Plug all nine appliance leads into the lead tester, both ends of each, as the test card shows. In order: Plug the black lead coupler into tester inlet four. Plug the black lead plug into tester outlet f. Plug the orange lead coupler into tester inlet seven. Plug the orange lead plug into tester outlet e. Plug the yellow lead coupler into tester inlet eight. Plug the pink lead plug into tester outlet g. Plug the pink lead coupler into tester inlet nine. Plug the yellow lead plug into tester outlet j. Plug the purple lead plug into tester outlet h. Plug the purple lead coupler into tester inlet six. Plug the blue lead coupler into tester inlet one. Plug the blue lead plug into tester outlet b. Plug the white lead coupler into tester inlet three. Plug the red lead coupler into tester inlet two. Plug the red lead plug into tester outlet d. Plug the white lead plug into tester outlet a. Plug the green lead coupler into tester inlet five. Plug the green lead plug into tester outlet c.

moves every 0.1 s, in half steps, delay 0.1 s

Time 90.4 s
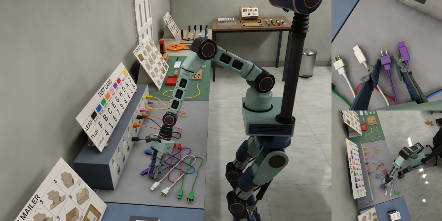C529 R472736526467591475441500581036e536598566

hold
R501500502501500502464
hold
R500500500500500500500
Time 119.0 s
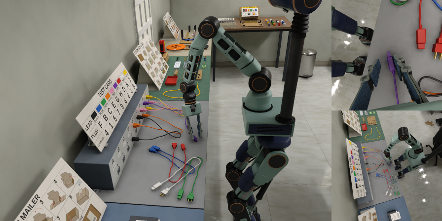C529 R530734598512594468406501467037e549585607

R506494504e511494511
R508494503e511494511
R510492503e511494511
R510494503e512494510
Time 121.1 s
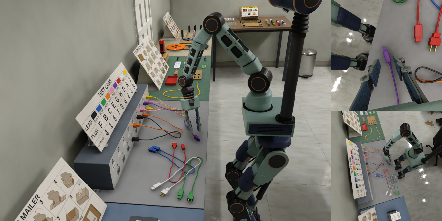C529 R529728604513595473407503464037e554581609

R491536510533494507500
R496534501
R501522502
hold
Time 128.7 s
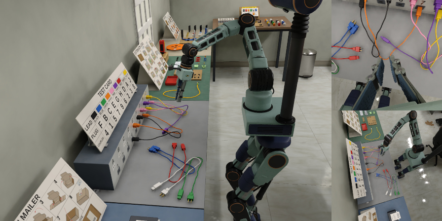C529 R508687626475597493473500596018e606597659

hold
R497502499
R491506499503502501500
R481514501504502505500
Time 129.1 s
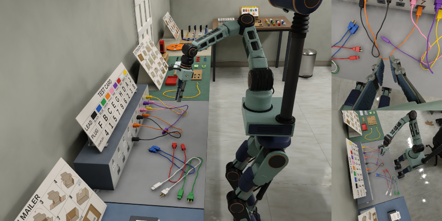C529 R508688626475597493473500596018e606597659

R471520498503504507500e477486490
R464524497504504509500e472478483
R457528495507504512500e464476478
R452530493506504517500e460476475
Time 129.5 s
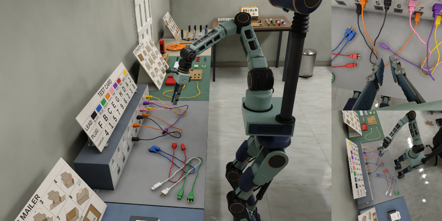C529 R501692626469595497476496597018e601595657

R449530490505502519500e457470467
R450528483502500521500e454466460
R451524474500496522500e454464453
R457518465495492521500e455464449
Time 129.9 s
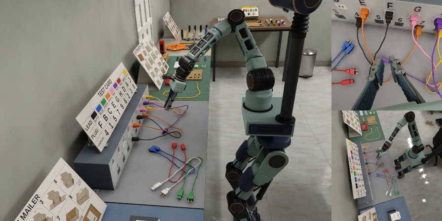C529 R490699623456590500478490597018e591589650

R466514457492490518500e458462441
R476506449488486518500e460460436
R483496440482484515500e468462433
R492486439476484509500e473466435
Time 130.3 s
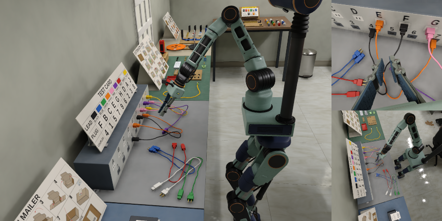C529 R483702613444582489471493596018e581581638

R500478440474482504500
R508476448478476500500
R518488463491468493500e474482444
R522506491504464488500e467490448
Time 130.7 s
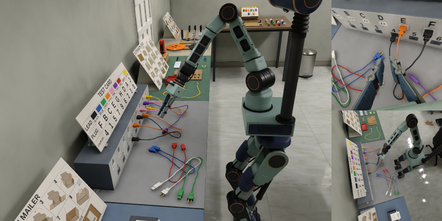C529 R484698601447578467456508590018e576574624

R525516514516462485500e468498456
R527520532524462484500e470500460
R532518545527466481500e472498461
R535512553528470478500e476498460
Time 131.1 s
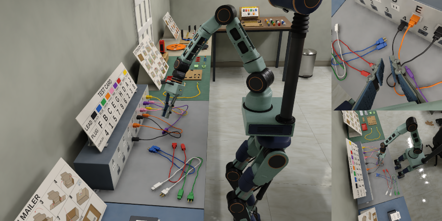C529 R490701605466587465433504574018e569573614

R536506559529472480500e480498460
R532498561527476481500e485500465
R527492560527482481500e486500469
R524490557525486482500e489498472
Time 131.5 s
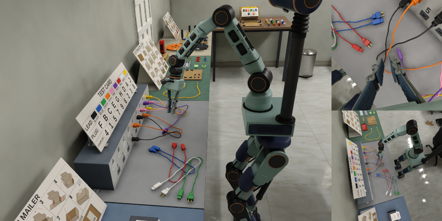C529 R497701618485597478420502560018e565572606

R521488550520488486500e491500476
R516488541517492489500
R509488529514494492500
R505492518509496495500
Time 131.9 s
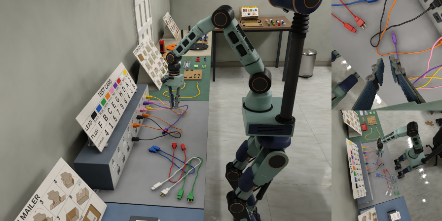C529 R502698628496600492416501554018e564572601

R503498507
hold
R500500500
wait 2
R491514499
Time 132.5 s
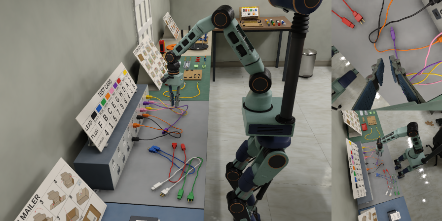C529 R502698630498600494415501553018e563572601

R480534499499500498500
R467558498499500496500
R458578497498502494500
R458590497498502494500
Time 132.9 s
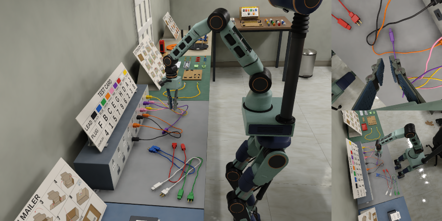C529 R498705630500600494415503553018e557577602

R463592497499500496500
R476574499499500498500
R487554501
R494530502
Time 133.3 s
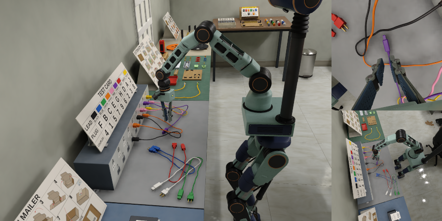C529 R491724629505600492416508553018e543591606

R500512500
hold
hold
R500516500498502501500
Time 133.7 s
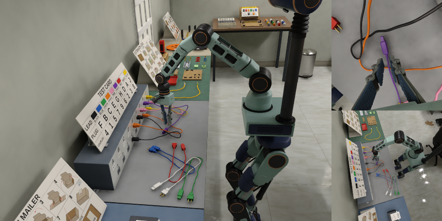C529 R490728629504600492416507554018e541593607

R502534499
R503536501
R500530500e487518499
R500522500
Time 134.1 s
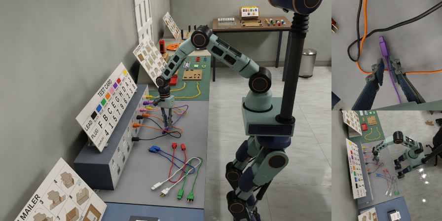C529 R490733629504600491416508554018e539597609

R500514500
hold
hold
hold
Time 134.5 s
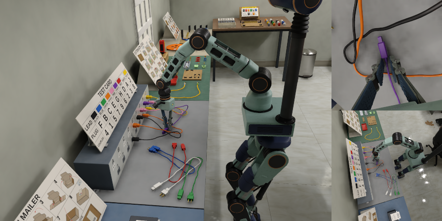C529 R490737629504600491416508554018e537599609

R500500500500502500482
hold
R500500500500500500500
hold
hold
